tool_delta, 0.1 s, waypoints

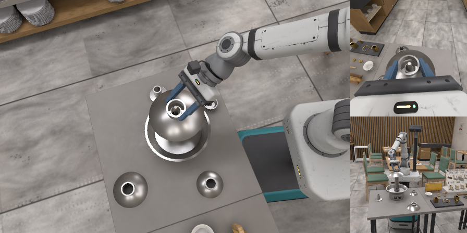R -20 665 254, -65 62 -43, -55 0 83, 56. Camera 999, -3 95 32, 100 4 0

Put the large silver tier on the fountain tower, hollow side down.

R492500506501500499492
